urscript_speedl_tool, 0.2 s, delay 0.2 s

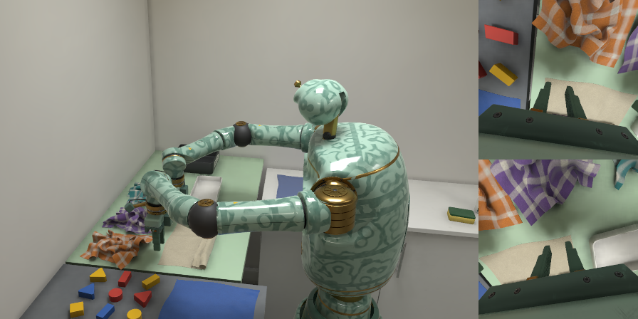R -203 800 1316, 0 100 0, 15 0 99, 28. L -230 797 1131, -1 100 0, 15 0 99, 28. Base. Camera 857, 1 40 91, 100 -3 0

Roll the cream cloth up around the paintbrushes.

speedl(in_tool([0.001, -0.005, 0.053, 0.00, 0.00, -0.03]), a=5) # right
rq_move(183) # right
speedl(in_tool([-0.002, 0.007, 0.049, 0.00, 0.00, 0.00]), a=5) # left
rq_move(182) # left
set_base([0.000, 0.000, 0.00])
